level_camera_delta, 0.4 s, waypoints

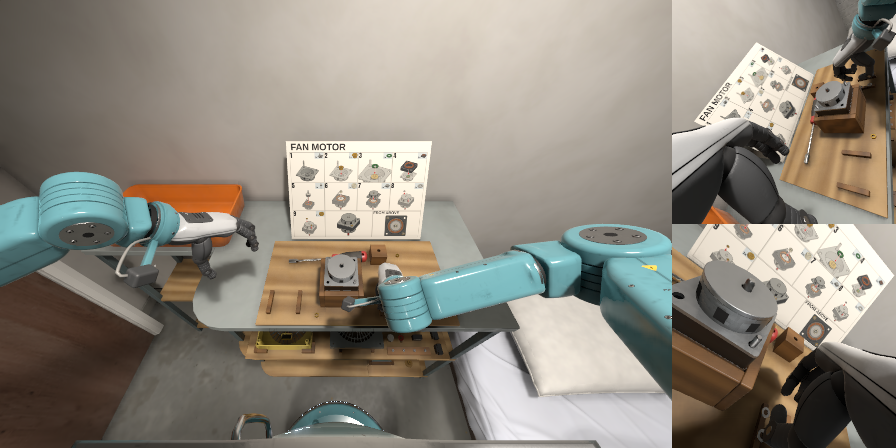R 113 527 250, 0 100 0, 24 0 97, 7, tips 17 31 107, 18 61 108, 7 44 74. L -207 374 255, 0 100 -1, -64 0 -77, 75, tips 15 -2 124, 24 -92 126, 6 -92 125. Base. Head 0 47. Camera 576, 0 73 68, 100 0 0

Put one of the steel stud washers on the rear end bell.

R501536500500500500498t500502499i500500500m500500500 L500500500500500500499t500500500i500500500m500500500 B500500500 E501500
